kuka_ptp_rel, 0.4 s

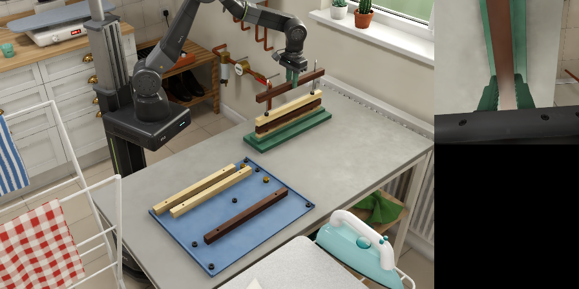R joints -39 43 67 0 70 -32, 552 314 226, 0 0 -100, -95 32 0, 21. Torso joints 509. Base. Camera 1261 -1156 1146, -48 64 -60, 82 57 -4

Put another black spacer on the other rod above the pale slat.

PTP_REL {A1 0.04, A2 3.79, A3 3.22, A4 -0.01, A5 -7.04, A6 -0.02}
GRIP(0.0)
